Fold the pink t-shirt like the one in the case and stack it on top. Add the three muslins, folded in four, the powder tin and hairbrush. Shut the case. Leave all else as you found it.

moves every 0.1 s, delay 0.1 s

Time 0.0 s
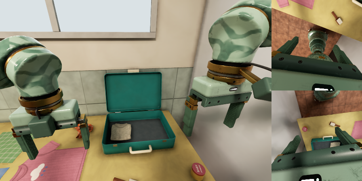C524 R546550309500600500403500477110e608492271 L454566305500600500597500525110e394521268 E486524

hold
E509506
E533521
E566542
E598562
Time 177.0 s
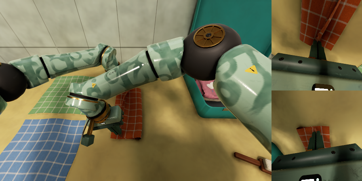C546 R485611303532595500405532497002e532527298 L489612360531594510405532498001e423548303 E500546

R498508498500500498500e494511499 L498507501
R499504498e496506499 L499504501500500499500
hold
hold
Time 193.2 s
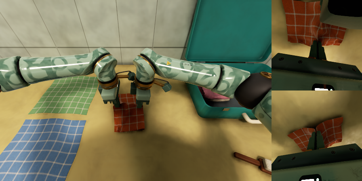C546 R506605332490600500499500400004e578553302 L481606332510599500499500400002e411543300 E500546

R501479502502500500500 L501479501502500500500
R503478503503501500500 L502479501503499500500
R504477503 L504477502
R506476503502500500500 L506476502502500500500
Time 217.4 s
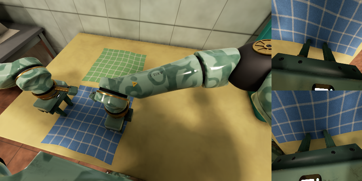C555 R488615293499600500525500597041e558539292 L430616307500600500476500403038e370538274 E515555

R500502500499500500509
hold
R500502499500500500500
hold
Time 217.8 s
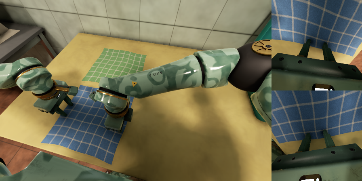C555 R488615293499600500525500597040e557539292 L430616307499600500476500403038e370538275 E515555

hold
R500502500499500500493 L500502500500500500494
hold
hold
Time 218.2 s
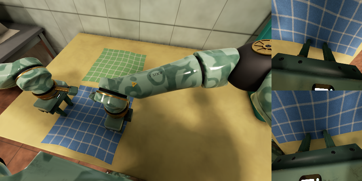C555 R488615293499600500525500597033e557539292 L430616307499600500476500403032e370538275 E515555

hold
R501502499500500500493 L500501500500500500493
hold
hold
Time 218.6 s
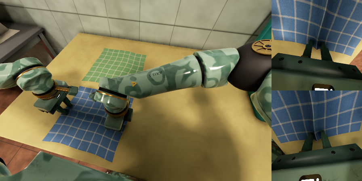C555 R488615293499600500525500597026e557539292 L430616307499600500476499403025e370538275 E515555

hold
R500502500499500500494 L500502500500500500494
hold
R500502499500500500500
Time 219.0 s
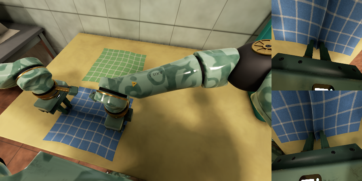C555 R488615293499600500525501597020e557539292 L430616307499600500476500403020e370538275 E515555

hold
hold
R500502500500500500493 L500501500500500500493
hold
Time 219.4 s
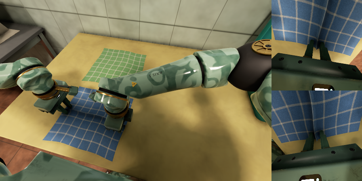C555 R488615293499600500524500597013e557539292 L430616307499600500476499403013e370538275 E515555

hold
R500502500499500500495 L500502500500500499495
hold
L500502499500500500500
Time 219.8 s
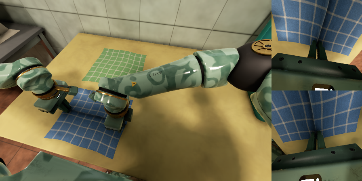C555 R488615293500600499524501597006e557539292 L430616307500600500476500403006e370538275 E515555

R501502500500500500495 L500502499500500500495
hold
hold
hold
R500497500 L500497500
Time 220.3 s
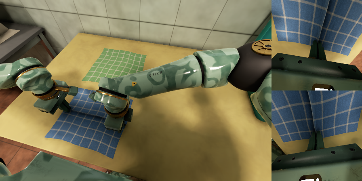C555 R488615293499600499524501597002e557539292 L430616307500600500476500403002e370538275 E515555

R500492500 L500491500
R500487500 L500487500
R500485499 L500485499
R500485499 L500485499
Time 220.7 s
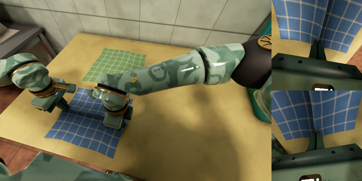C555 R488610293499600500524501597002e558535292 L430611307500600500476500403002e369538273 E515555

R500484500 L500484500
R500482500 L501482501
R500481500 L501481500
R500478501 L500478500
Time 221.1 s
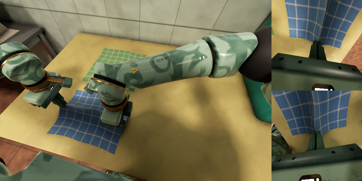C555 R488603293499600499524501597002e558532292 L430604307500600500476500403002e369537272 E515555

R500474502 L500474501
R501470503e504484498 L501470502
R502467504e504484498 L501467502
R502468505 L501468503
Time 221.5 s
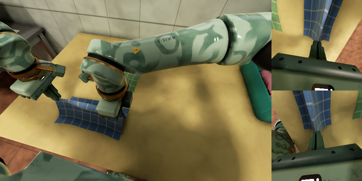C555 R488591294499600499524501597002e559525291 L430592308500600500476500403002e368536271 E515555

R501471505 L502471504
R500478504 L502478504
R501486502500501500500 L503486505500501501500
R502493499500505500500 L505493508500506501500
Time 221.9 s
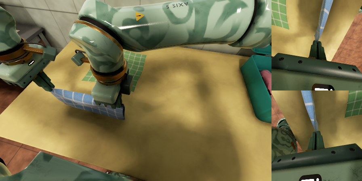C555 R489579296499600499525501597002e561517290 L431579311500600500475500403002e370533274 E515555

R504498497500510500500 L509498511500510500500e506494515
R506500495500513500500e503499500 L514500514500512500500e509490519
R508500493500513500500e509502500 L518499516500513500500
R509500492500513500500e510506501 L521499519500513500500
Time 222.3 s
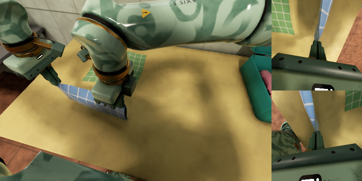C555 R491578294499600500541501591002e563517290 L437579317499600499459499409002e374530283 E515555

R509500491500513500500e510503500 L523500520500513500500
R508500491500513500500e508502500 L523500519501513499500
R507499492500513500500 L523500517501513499500
R506500494500513499500 L523500516501513500500
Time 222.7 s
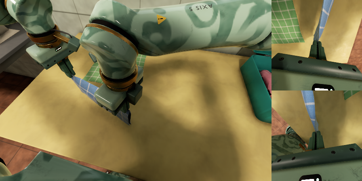C555 R495578290499600500559501581002e567518290 L447579325499600499441499419002e382526295 E515555

R505500495500513499500 L522499516501513500500
R504500494500513500500 L522499514500513499500
R504500494500513500500 L523500514500514499500
R504500496500513500500 L524500513501514500500
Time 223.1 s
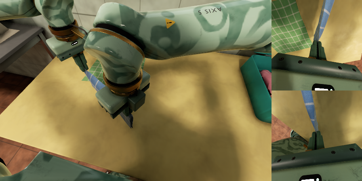C555 R497578288499600500574500567002e569519290 L457579332499600499426499433002e391524304 E515555

R503500497500513500500 L524499513501513500500
R501500497500513500500 L524499512500513500500
R500500498500513500500 L524500511500513500500
R501499499500513500500 L524500511501513499500
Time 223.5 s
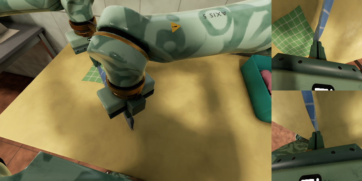C555 R497578287499600500585501553002e570520290 L466579337499600500415499447002e399523309 E515555

R501499499500513500500 L525499511501513499500
R500500500500513500500 L526499510500513500500
R500500500500513500500 L525500509500512500500
R500500500500513500500 L525500509501513499500
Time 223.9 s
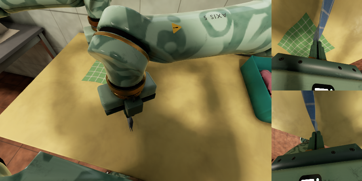C555 R497578287499600500595501532002e570521290 L479579343499600500406499467002e413521316 E515555

R500500500500512500500 L526500508501513499500
R501500501500513500500 L526500507500513500500
R501500501500513500500 L525499506500513500500
R500500502500512500500 L524499505501512500500
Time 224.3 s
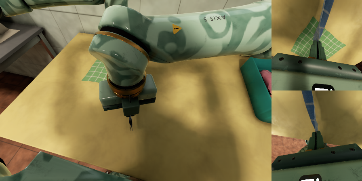C555 R498579288499600500599501512002e570523290 L490580347499600500401499487002e424521320 E515555

R499499503501511500500 L523500505501511499500
R500499503501511500500 L524500505500511499500
R500500504500512500500 L524499504500512500500
R500500505500512500500 L523499503501512500500
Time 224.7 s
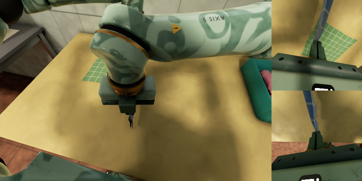C555 R498579290499600501600501495002e570523290 L501580349499600500400499505002e435520322 E515555

R499500506500511500500 L522500503501511500500
R499500506500511500500 L522500502500511500500
R499500506500511500500 L521500501500511499500
R499499503500507500500 L513500500501507499500
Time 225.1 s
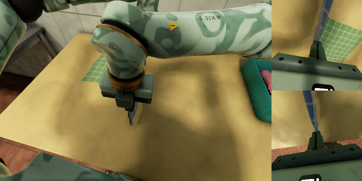C555 R497579293500600500597501477002e570524290 L511580350499600500403499522002e445520322 E515555

L504499500
hold
R500500500
hold
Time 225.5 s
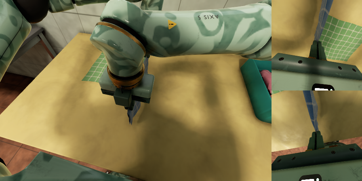C555 R497579293500600501597500476002e570524291 L512580350500600501403500524002e446520322 E515555

hold
R500499499
L499500500
hold
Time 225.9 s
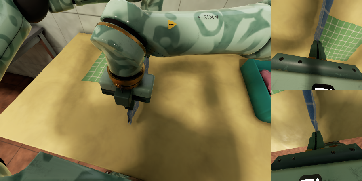C555 R497579293500600500597501476002e570524291 L512580350500600501403500524002e446520322 E515555

hold
L500499499
hold
hold
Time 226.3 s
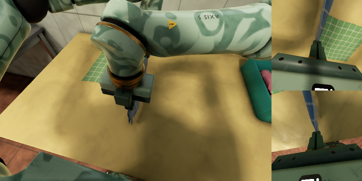C555 R497579293500600500597501476002e570524291 L512580350500600501403500524002e446520322 E515555

hold
hold
hold
hold
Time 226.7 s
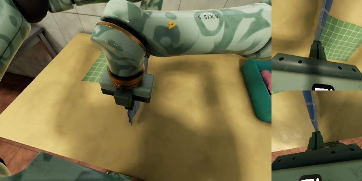C555 R497579293500600500597501476002e570524291 L512580350500600501403500524002e446520322 E515555

hold
hold
hold
hold
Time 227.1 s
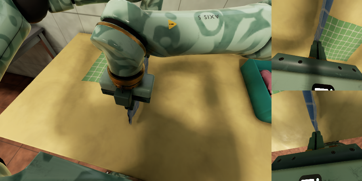C555 R497579293500600500597501476002e570524291 L512580350500600501403500524002e446520322 E515555

hold
hold
R502506498500500501500e505509500 L503505499500500501500
R505512497501500502500e509514500 L505511498500500502500
R508513497501500502500 L507513498501500502500
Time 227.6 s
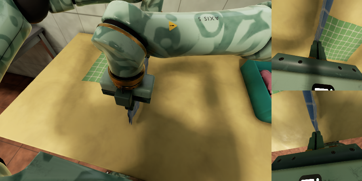C555 R498581293499600501597502476002e572528291 L513582350499600501403499524002e448522322 E515555

R508511498501500502500 L508512498501501502500
R509509497500500502500 L509510498501501502500
R510508496500500502500 L511508497501500502500
R511508496500501502500 L512507496
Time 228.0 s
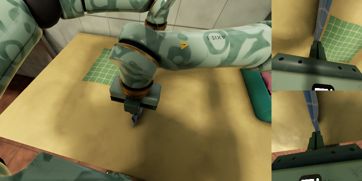C555 R502586292495600502597505476002e577532290 L517587350496600502403495525002e453524322 E515555

R512508496 L512508496501500501500
R512508496500500502500 L512508497501500502500
R512509496501500502500 L512509496
R513510496 L513509496500500501500
